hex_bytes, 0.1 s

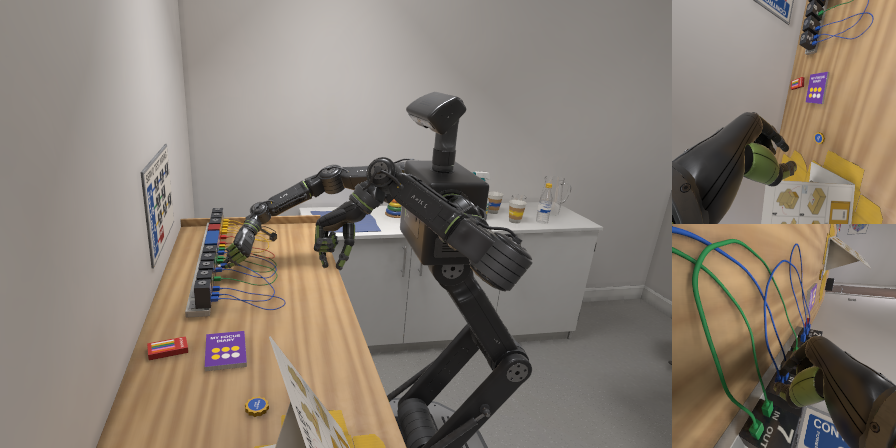R -361 727 1525, -75 64 -20, 33 10 -94, 1, tips 14 36 124, 16 59 125, 7 45 63, -10 43 56, -22 41 51. L 5 446 957, -8 90 -44, 93 -9 -37, 8, tips 16 -30 125, 15 -62 126, 6 -43 74, -10 -40 66, -21 -39 59. Base. Camera 781, 1 35 94, 100 -3 0

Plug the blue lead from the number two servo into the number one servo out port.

7F87FF802800800800FF4800800800800800800800800800800800800800800800800800800800800800EA9800800800800800800800800800800800800800800800800800800
